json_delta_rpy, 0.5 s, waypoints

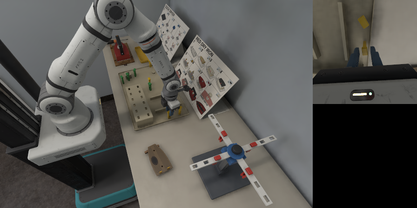R 512 -26 73, -1 0 -100, 15 -99 0, 28. Base. Camera 305 -519 811, 16 60 -78, 95 -31 -4

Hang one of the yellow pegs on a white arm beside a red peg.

{"arm": {"position": {"x": 0.0, "y": 0.0, "z": 0.1}, "grip": 0.00}, "base": {"forward": -0.1, "left": 0.0, "turn_left": 0.0}}
